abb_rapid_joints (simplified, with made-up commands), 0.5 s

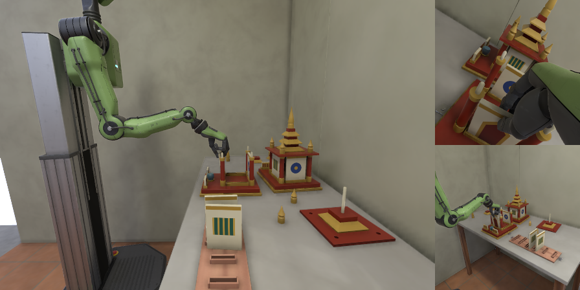R joints 8 1 96 -60 11, 555 -162 147, 13 9 -99, 98 -15 11, 2, tips 15 37 124, 23 55 125, 6 54 125, -10 36 63. Torso joints 857. Base. Camera 414 -991 354, 15 97 -19, 99 -16 -3
MoveAbsJ [7.5,1.5,96.3,-60.1,11.0], v10, fine, tool0;
g_MoveTo 2.4;
Set_thumb [15.0,37.3,124.3];
Set_index [23.1,55.0,125.3];
Set_middle [6.1,54.4,125.4];
Set_ring [-10.1,36.4,63.3];
Set_torso [857.5];
Set_base [0.0,0.0,0.0];

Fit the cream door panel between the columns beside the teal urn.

MoveAbsJ [7.4,1.6,95.3,-59.0,11.1], v10, fine, tool0;
g_MoveTo 0.0;
Set_thumb [17.2,59.3,115.4];
Set_index [21.0,44.0,120.7];
Set_middle [5.4,43.7,120.6];
Set_ring [-10.2,36.4,63.3];
Set_base [0.2,0.0,0.0];
